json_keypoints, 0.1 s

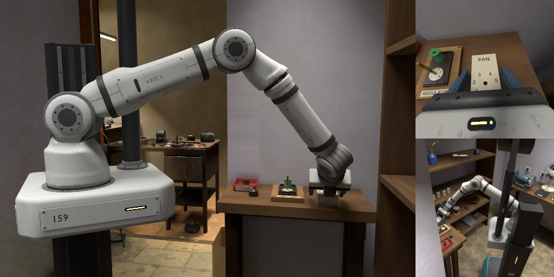R 110 707 29, -65 47 -60, 59 81 0, 76. Base. Camera 916 -9 323, -92 37 -12, 37 93 -1
{"arm": {"points": [187.4, 650.1, 100.6, 81.4, 667.8, 28.7, 138.1, 745.7, 28.9]}, "base": [0.0, 0.0, 0.000]}

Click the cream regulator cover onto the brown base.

{"arm": {"points": [184.2, 652.8, 93.3, 89.9, 686.7, 21.5, 123.0, 732.3, 21.6]}}
